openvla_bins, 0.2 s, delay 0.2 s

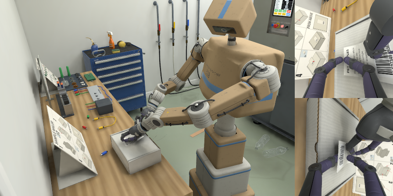R -52 195 1281, -48 86 -20, -63 -49 -60, 15, tips 0 -17 146, 0 14 146. L -122 231 1249, -63 51 59, 77 28 57, 1, tips 0 8 145, 0 -10 147. Base. Camera 865, -7 -89 -45

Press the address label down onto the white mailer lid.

130 127 128 128 128 128 28 128 128 128 128 128 128 128 128 128 128 128 128 40 128 129 128 128 128 128 128 128 128
